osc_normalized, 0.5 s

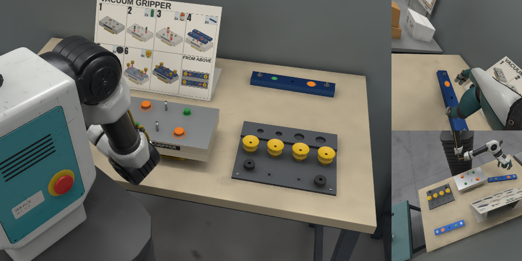R 462 -355 118, 21 -6 -98, 87 -45 21, 68, tips 15 5 124, 24 88 125, 7 88 125, -10 40 66, -22 39 60. Base. Camera -570 155 938, 50 -54 -68, -73 -68 -1

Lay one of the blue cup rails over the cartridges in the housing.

[0.056, -0.137, -0.106, 0.250, -0.102, -0.501, -0.42, 0.000, 0.000, 0.000, 0.000, 0.000, 0.000, 0.000, 0.000, 0.000, 0.000, 0.000, 0.000, 0.000, 0.000, 0.000, 0.000, 0.000, 0.000]
